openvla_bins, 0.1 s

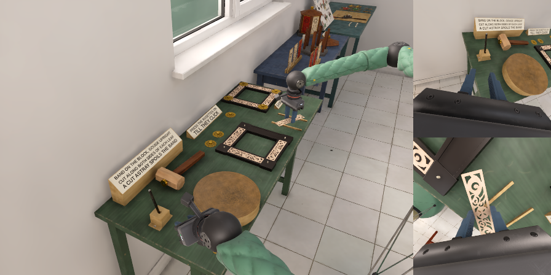R 418 -95 1615, 1 82 57, -49 -49 72, 36. L -59 232 881, -44 13 89, 82 -33 46, 30. Base. Camera 1688, -1 -82 -57

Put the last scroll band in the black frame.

112 132 122 128 158 149 77 128 128 128 128 128 128 69 128 128 128
